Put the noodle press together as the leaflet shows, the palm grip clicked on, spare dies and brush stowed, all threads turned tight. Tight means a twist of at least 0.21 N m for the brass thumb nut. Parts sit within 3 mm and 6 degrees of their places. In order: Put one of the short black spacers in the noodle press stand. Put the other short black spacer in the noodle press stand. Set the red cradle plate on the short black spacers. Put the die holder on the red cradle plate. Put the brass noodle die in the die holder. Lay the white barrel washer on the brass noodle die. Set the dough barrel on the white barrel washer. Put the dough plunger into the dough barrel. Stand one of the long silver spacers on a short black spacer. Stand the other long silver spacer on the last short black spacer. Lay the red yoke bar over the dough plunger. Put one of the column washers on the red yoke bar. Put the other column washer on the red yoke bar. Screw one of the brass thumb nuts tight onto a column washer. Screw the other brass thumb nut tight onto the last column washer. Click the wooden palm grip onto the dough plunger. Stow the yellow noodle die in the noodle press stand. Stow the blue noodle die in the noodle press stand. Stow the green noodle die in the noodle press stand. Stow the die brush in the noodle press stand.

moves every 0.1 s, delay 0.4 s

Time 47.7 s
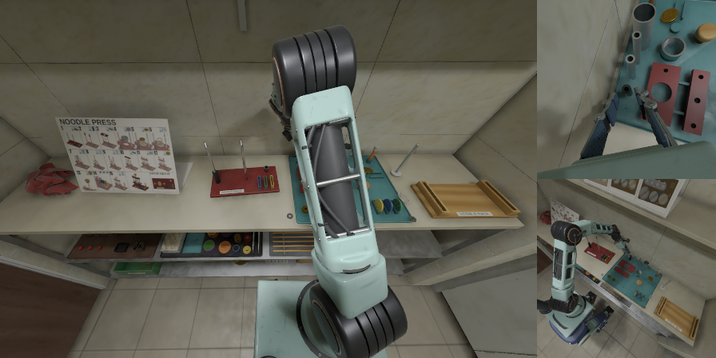C549 R543626406543587523547500412037e514520314

R509518504
R507514504
R505509503
hold
hold
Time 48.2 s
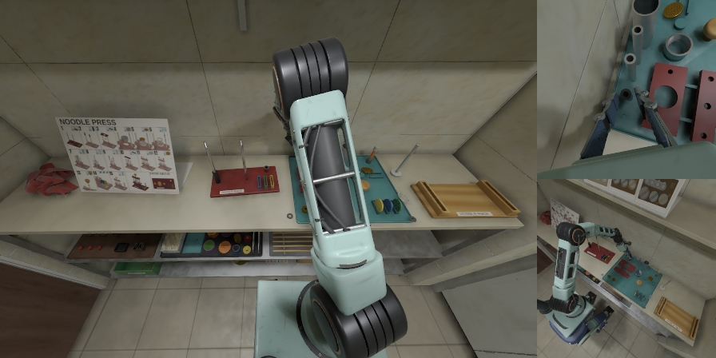C549 R547634408544587523546500411037e514523318

R500500500500500500477
R500500500
hold
hold
hold
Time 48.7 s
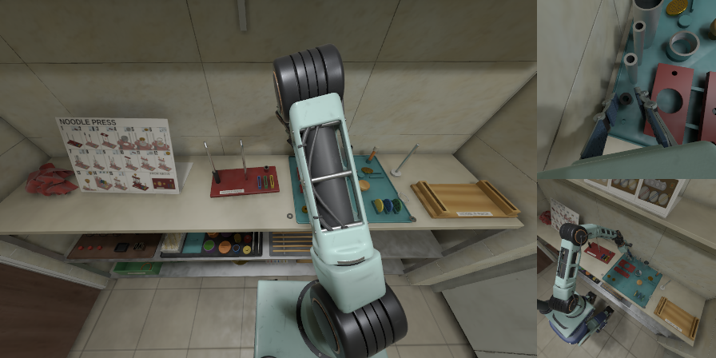C549 R549637409544587523546500411036e514526321

hold
R500500500500500500493
R500500500500500500504
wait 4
R499491500
R497481499
R488475495500498500500
R477474491500496500500
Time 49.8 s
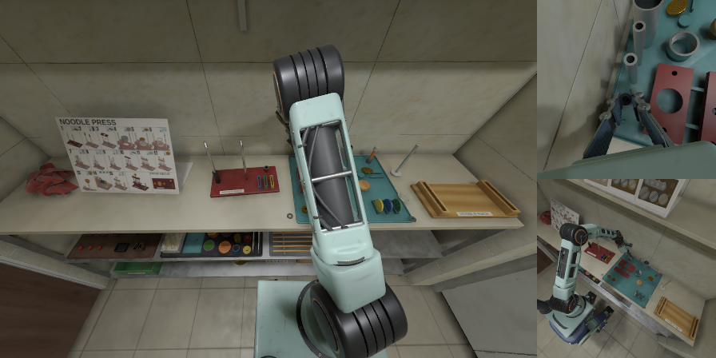C549 R549637409544587523546500411020e514526321

R470471488500496499500
R465470485499496500500
R462470484499495500500
R463470484499495500500
R462470485500495500500
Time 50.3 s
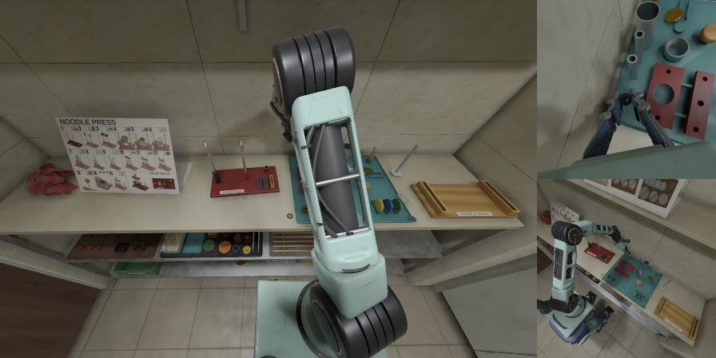C549 R542625406543587525550500413020e514520315

R463470486500495500500
R462470485500495500500
R462470485499495500500
R462470485499495500500
R463470485500495500500
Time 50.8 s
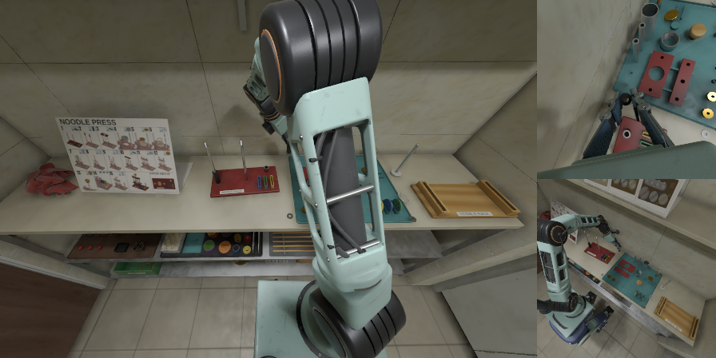C549 R519607397540587529559500419020e510510299

R462470485500495500500
R463471484499495500500
R463470485500495500500
R463470485500495500500
R466475486500495500500
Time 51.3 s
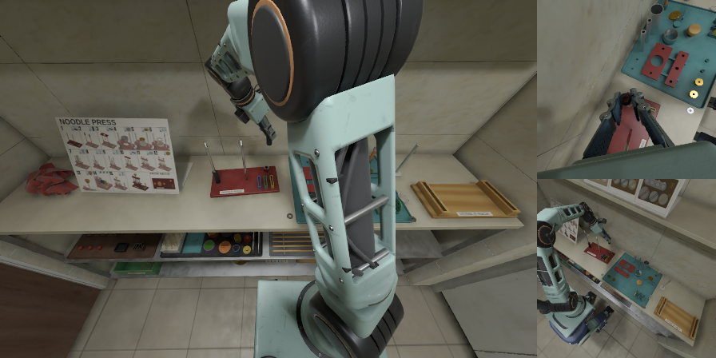C549 R499591389537587533566500425020e510506291

R470482489500495500500
R481495493
R492508497
R498509500
R500504500
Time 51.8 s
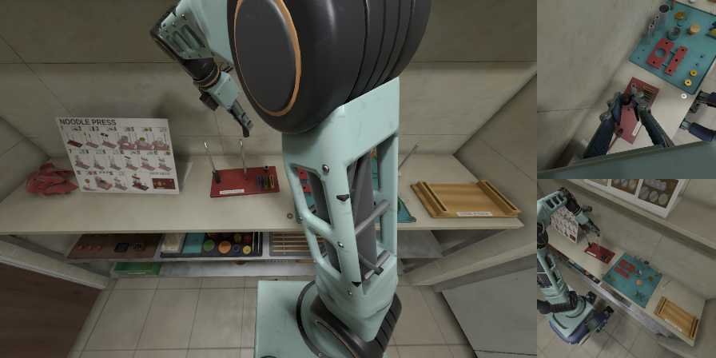C549 R480576381533587536573500432020e508505285

hold
hold
hold
R500502499500500499500
R500504499
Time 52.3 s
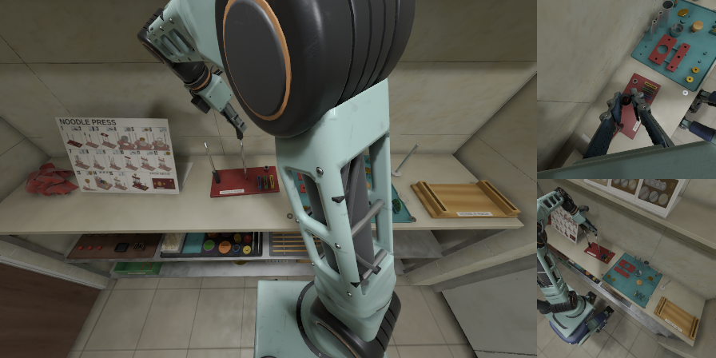C549 R476578380533587537574500433020e506505285

R500505499501500499500
R500505499
R500505500
R500506500
R501506500
R500505500
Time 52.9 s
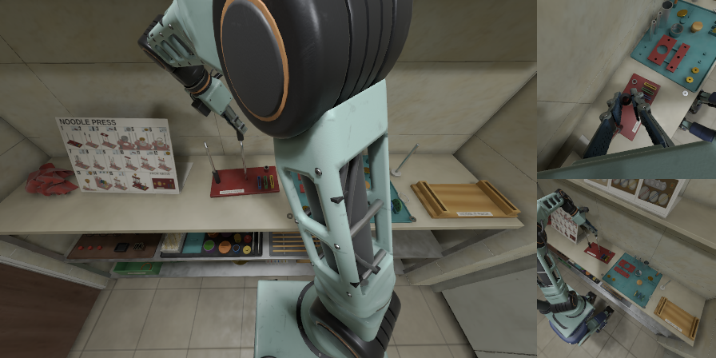C549 R476580379534586537574500433020e506506285

R500505500
R500506500
R500506500
R500505500
R500505500
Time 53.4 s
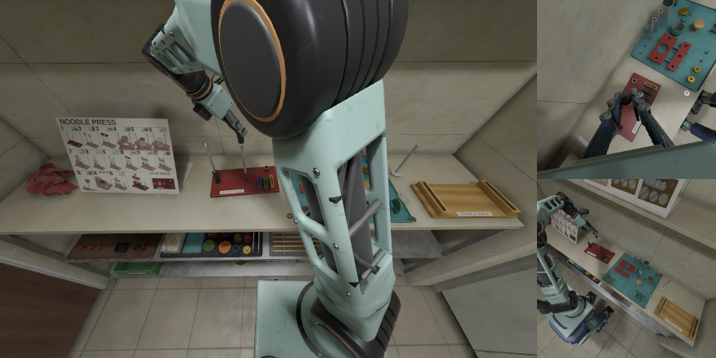C549 R476583379534586537574500433020e505506285

R500505500
R500500500
hold
hold
hold
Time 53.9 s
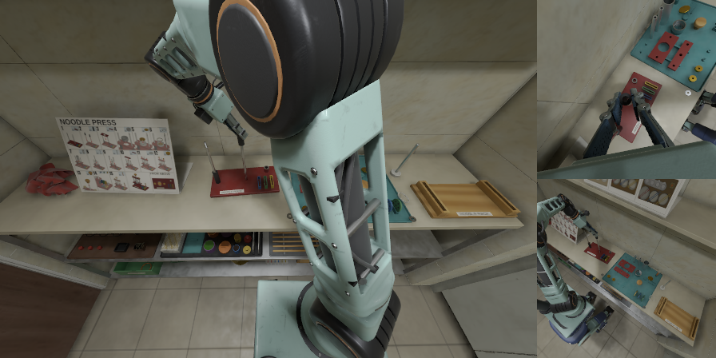C549 R476585380534586538574500433020e505506286

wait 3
R500501500
R500502500
R500503500
R500504500
hold
hold
R500502501
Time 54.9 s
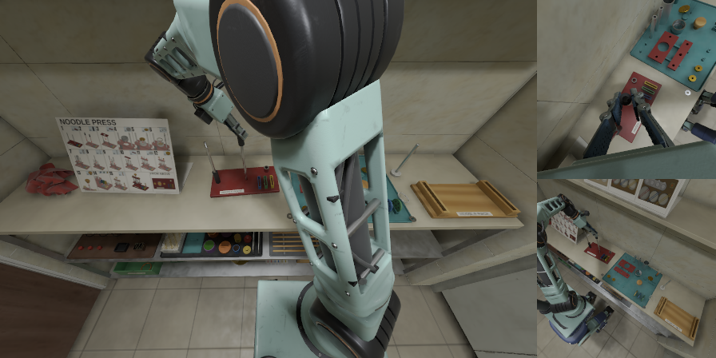C549 R476585379534586537574500433020e505506286

R500511500
R500522500
R500532500
R500537500
R500540500
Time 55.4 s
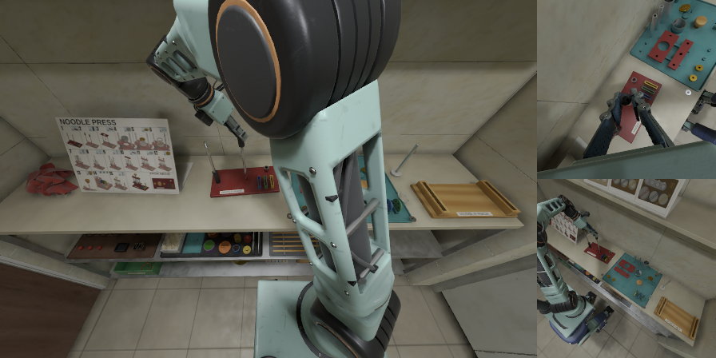C549 R476587379534586537574500433020e505506286

R500539500
R500540500
R500539500
R500539500
R500538500
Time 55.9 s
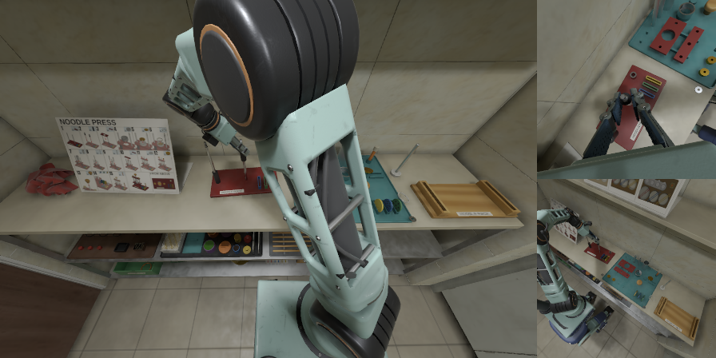C549 R476606379534586537574500433020e501509289

R500531500
R500521500
R500514500
R500511500
hold
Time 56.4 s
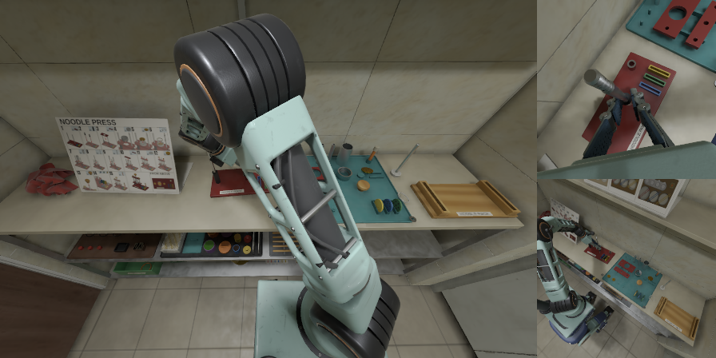C549 R476629379535586537574500433020e492516295

R500501500500500500514
hold
hold
hold
hold
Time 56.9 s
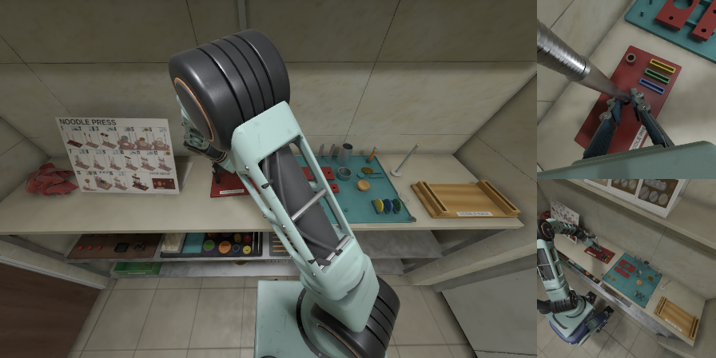C549 R476633379534586538574500433020e491518297

hold
R497490496
R495479493500500500540
R496470495500501500540
R501468501499503501540
R513471513497507503540
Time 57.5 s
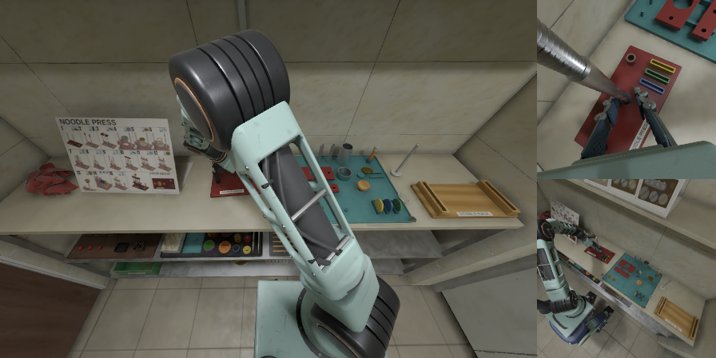C549 R476633379534586537574500433034e491518297

R526476523495511505536
R536485523494513506500
R542492518495513507500
R545496513496513508500
R548498511496514508500
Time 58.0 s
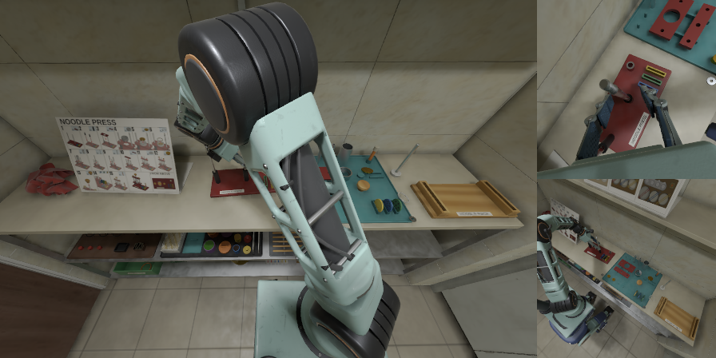C549 R479617381534588533569500427075e499513296

R550500510496515508500
R552500509496515509500
R552502507495515509500
R551504504495515509500
R550508502497514508500
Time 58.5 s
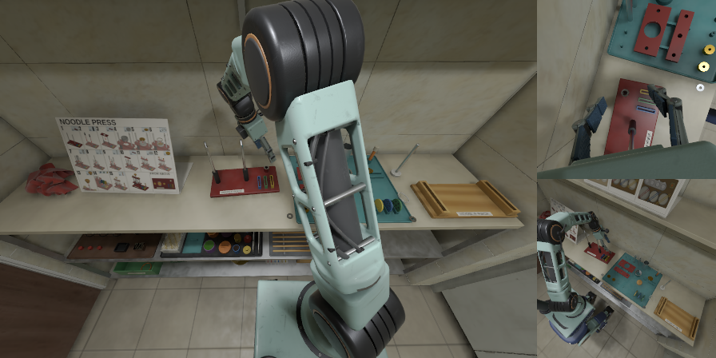C549 R503614389527595516548501412090e511512302

R550510499498513508500
R549515495499513508500
R546519492499513508500
R541525491499512508500
R533529493499509506500
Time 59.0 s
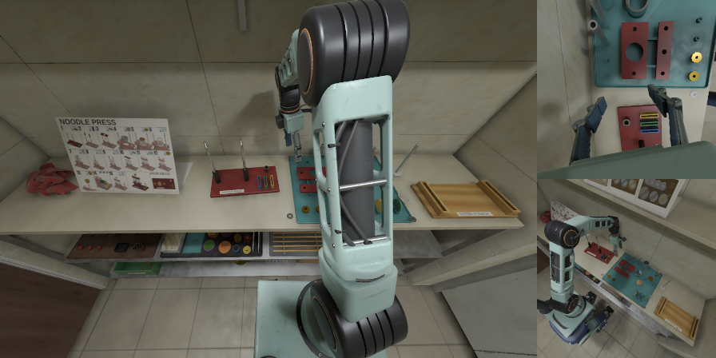C549 R529615392514599504524501403090e522513308

R518528496
R505524498500501500500
R500514499
R500504500
hold
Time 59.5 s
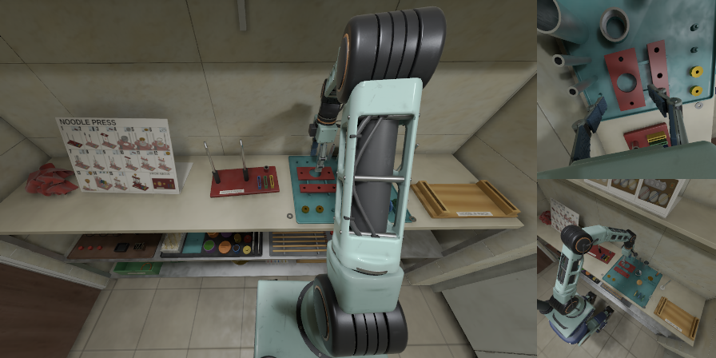C549 R553629388499600500501500400090e535517314

hold
R500510500
R500519500501501500500
R500521499
R500516500
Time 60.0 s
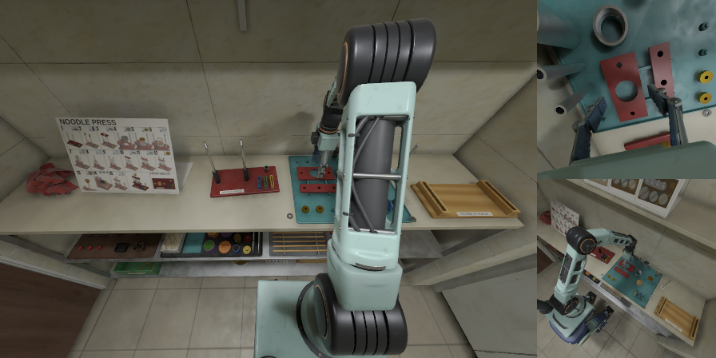C549 R554634387499600500501500400090e536518315

R500509500
hold
hold
R500499500500500500477
hold
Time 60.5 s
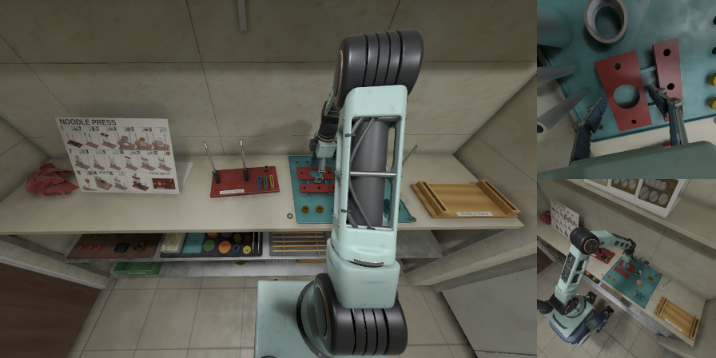C549 R554643387499600501500501400090e536520318

hold
hold
hold
hold
hold
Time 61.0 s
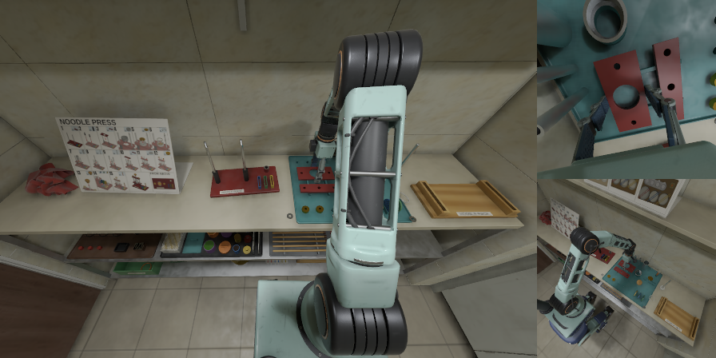C549 R554642387499600501500501400075e536521319

hold
R500490500
R498479500
R491469499
R484463499500499500500
R478458498
R474454498499499500500
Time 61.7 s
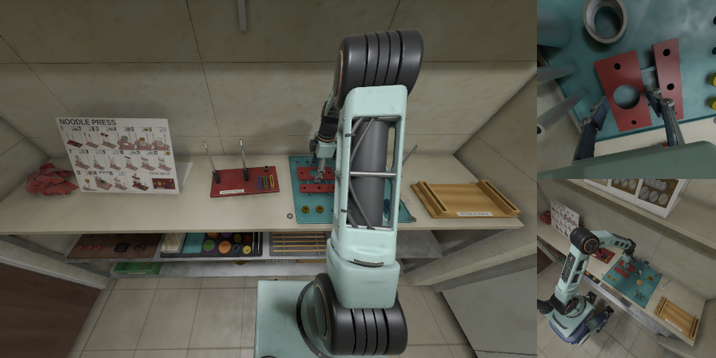C549 R554640387499600501500501400075e535519316

R473454497499499500500
R472454497499499500500
R471454497500498500500
R470456497
R466459497499499501500
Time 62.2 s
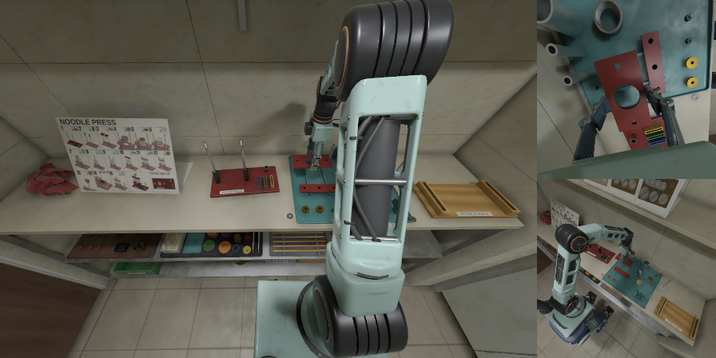C549 R544620386500600501501501400075e531512308

R462462497499498501500
R457468496
R454476495
R450486495500499500500
R447495494
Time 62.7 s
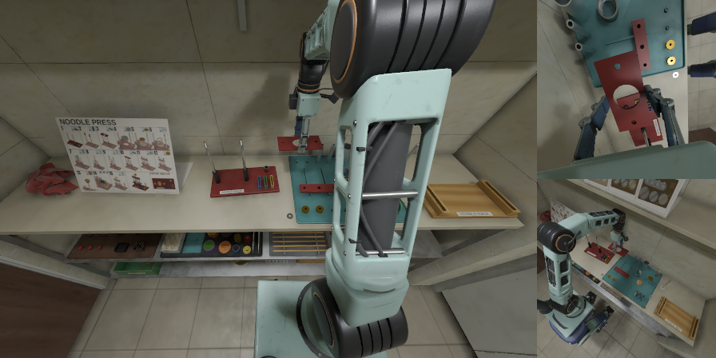C549 R525593385499600500504500400075e526507298

R446499494500499501500
R446499495500498501500
R447499495
R446500494
R449500494500499501500
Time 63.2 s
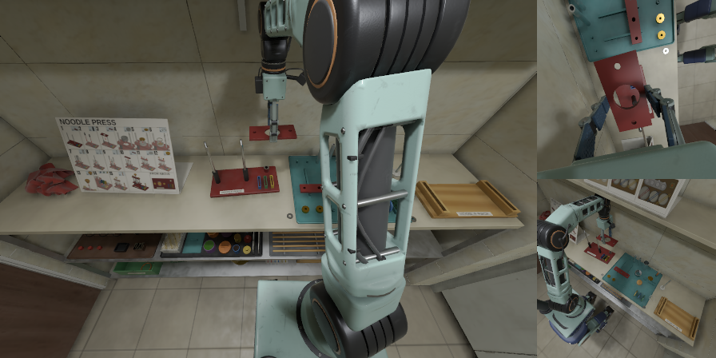C549 R501585382500600500506500400075e520507297

R453501495
R466504497500499501500
R480507498
R492504499
hold
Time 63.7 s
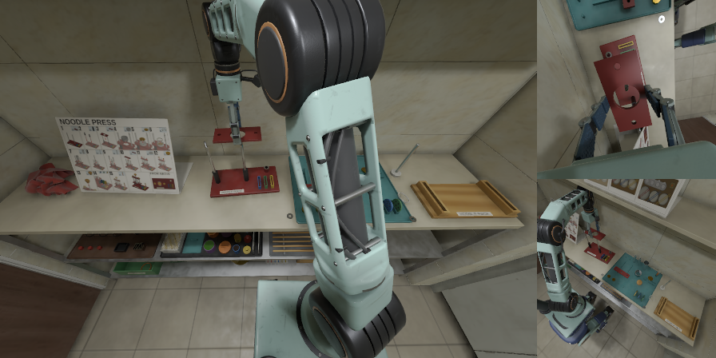C549 R469584379499600500508500400075e507512301

hold
hold
R500500500
R501502500500500499500
R501504500
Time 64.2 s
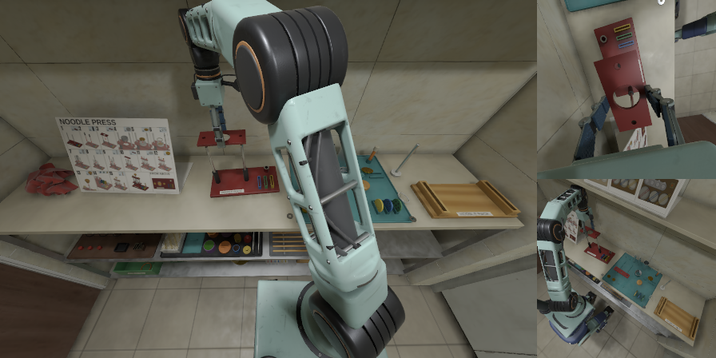C549 R461587379498600500509500400075e505514302

R500505500
R500505500
R500506500
R500500500
hold
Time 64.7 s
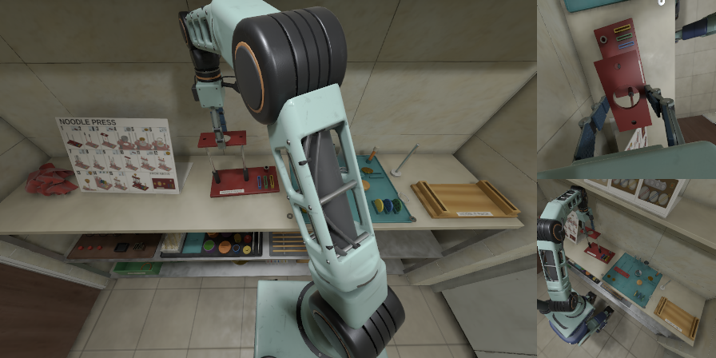C549 R461588379499600499509500400075e504514302

hold
hold
hold
hold
hold
R500501499499500500500
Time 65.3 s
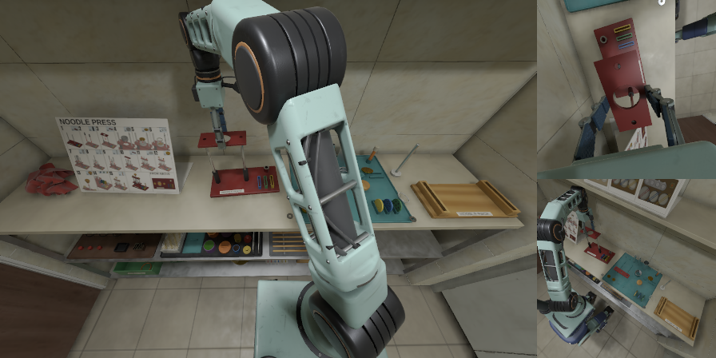C549 R461588379499600500509500400075e504514302

R500502499
R500504500
R500504500
R500504500
R500504500
R500504500
R500504500
R500504500
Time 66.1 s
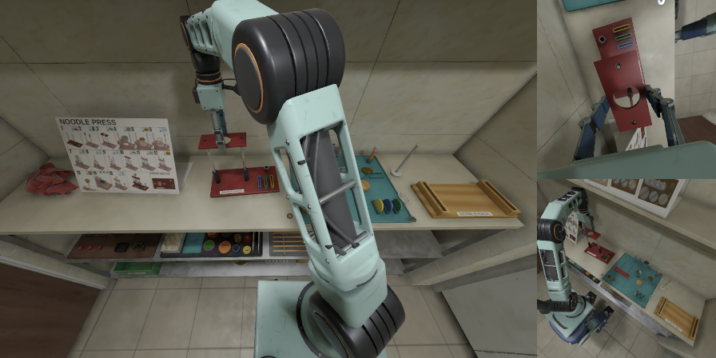C549 R461590378499600499509499400075e504514303

R500504500
R500504500
R500504500
R500505500
R500505500
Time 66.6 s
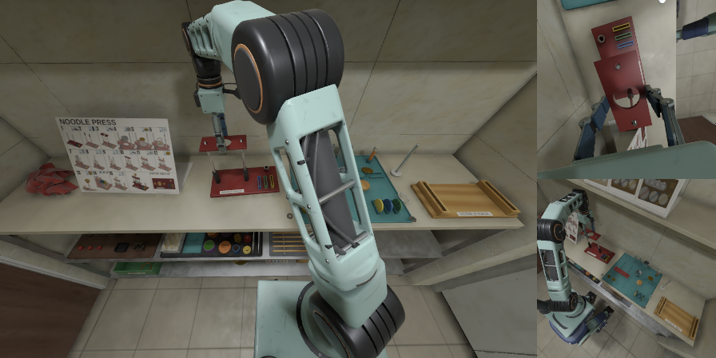C549 R461592378499600499509499400075e504515303

R500500500
hold
hold
hold
hold
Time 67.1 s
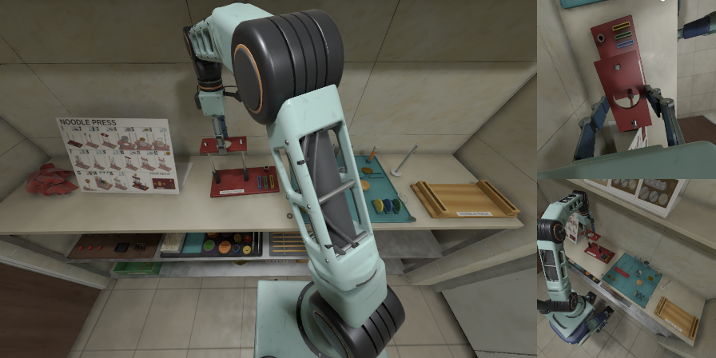C549 R461594378498600499508499400075e504515303

hold
R500499500
R500497500
R500494500
R500493500
R500493500
R500494501
R500494500
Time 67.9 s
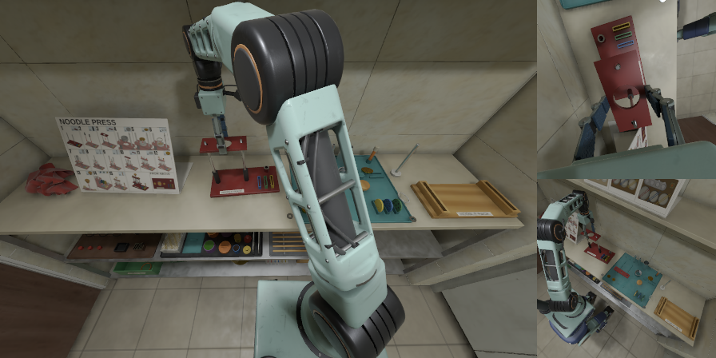C549 R461593378499600499509499400075e504515303

R500494500
R500494500
R500494499500499501500
hold
R501500499
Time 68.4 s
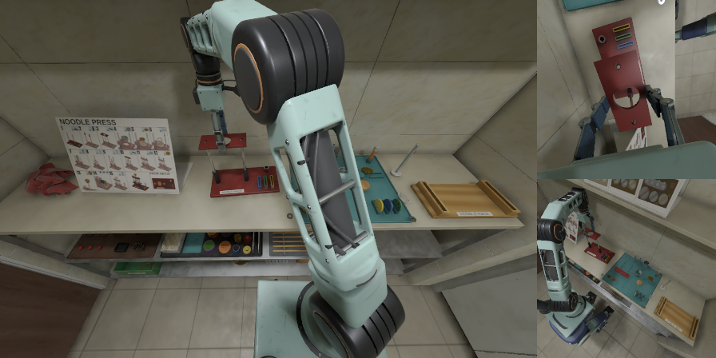C549 R461590378499600499509499400075e504514303

R500504499
R500505499
R500505500
R500504500501500500500
R500504500
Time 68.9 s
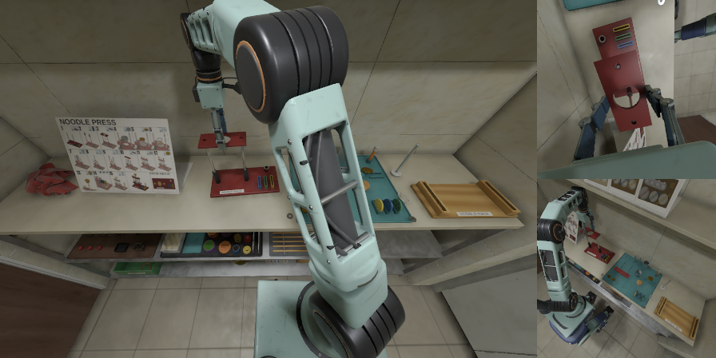C549 R461589378498600499510499400075e505514302

R500504500
R500505500
R500506499
R500505499
R500504500
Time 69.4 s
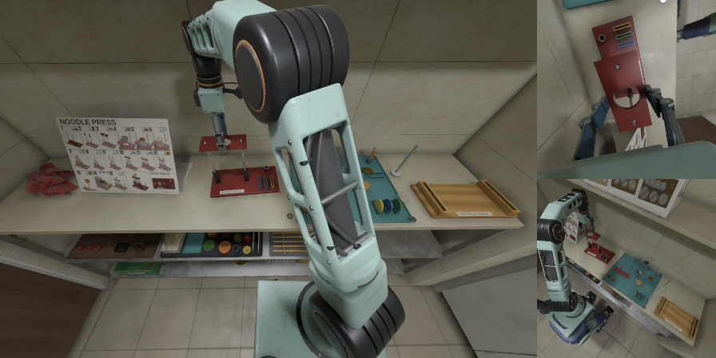C549 R461592378498600500510500400075e505514302

R500504500
R501502500
hold
hold
R501511500
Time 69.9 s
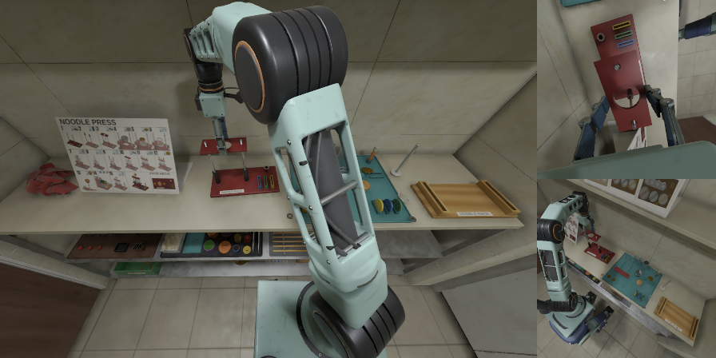C549 R461595378498600499510500400075e505514302

R501523500
R501534500
R501538500
R501540500500500499500
R501539500
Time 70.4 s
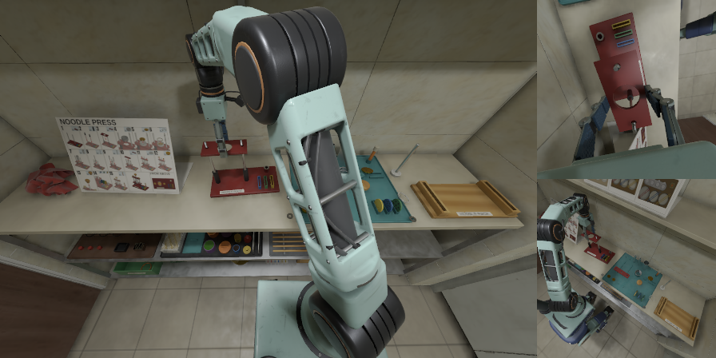C549 R461598378498600499510500400075e504514302

R501533500
R501523500
R501515500500501500500
R501511500
hold
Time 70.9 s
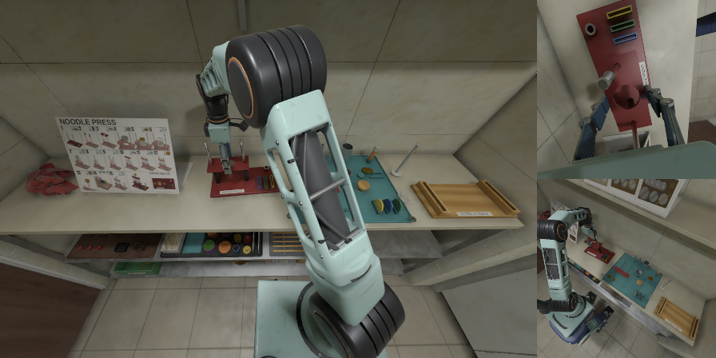C549 R461621378498600499509499400075e501519307

R501502500500499500511
hold
R500501500500500500500
hold
hold
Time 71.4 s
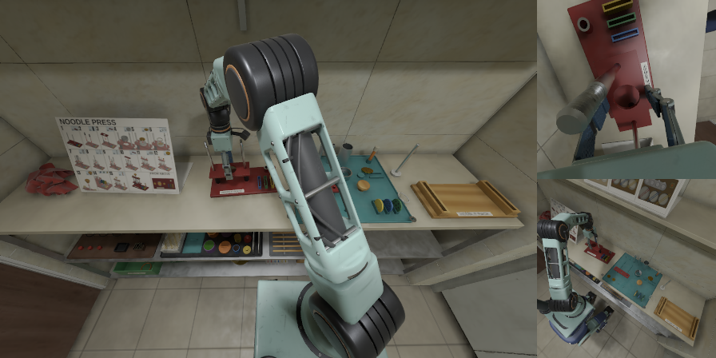C549 R461626378498600499509499400075e500520308

hold
R500488500
R502476500500499499494
R512473500500497499500
R525478502500494500500
R540489504500490500500
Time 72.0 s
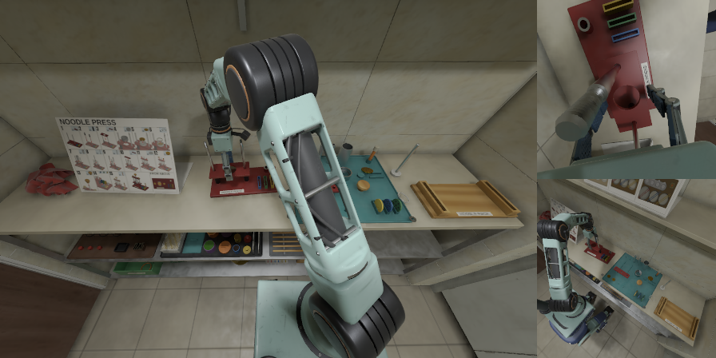C549 R461626378498600499509499400086e500520308

R550498504500487500500
R553502504500486500500
R554502504500486500500
R555503504500487499500
R555503504500487499500
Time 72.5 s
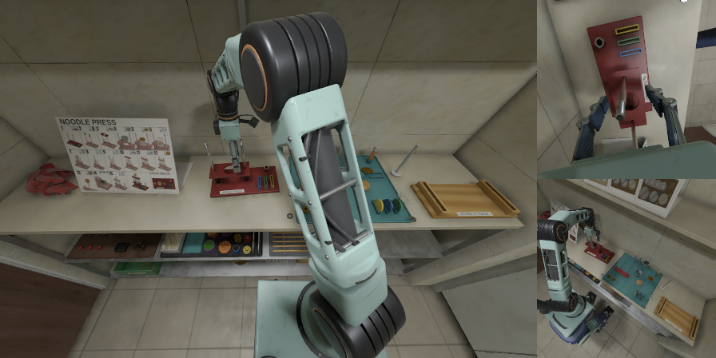C549 R475615379499600500521500402080e510513304

R555503504500486499500
R554503504500486499500
R553503504499487500500
R554503504500487500500
R555503505500486499500
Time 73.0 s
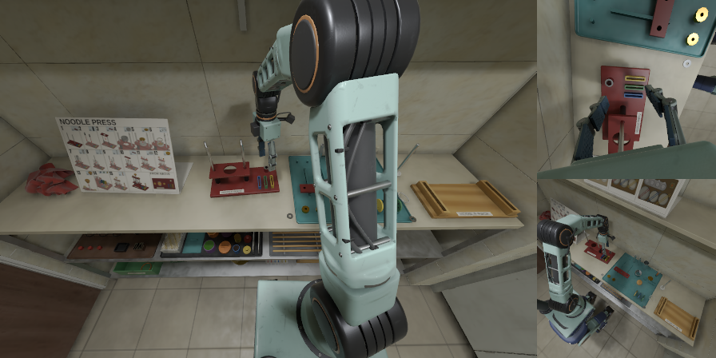C549 R502617381499600500544500410080e520510303

R554502505500486499500
R554503505500486500500
R554503504500487500500
R554503504501487499500
R554503505501486499500
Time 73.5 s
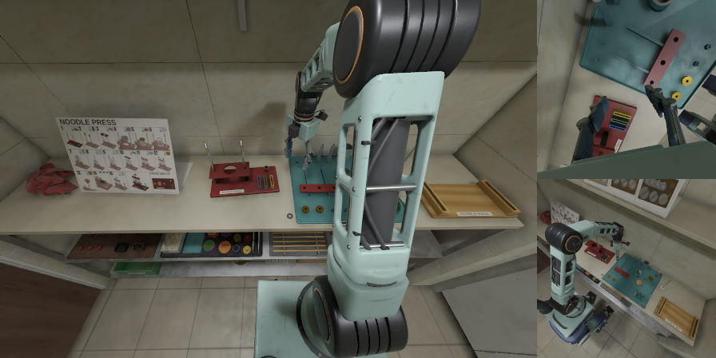C549 R532618383500600500566500425080e531510304

R554503504500486499500
R554504505500486500500
R550510504500487500500
R542517504501490499500
R525522502501494499500
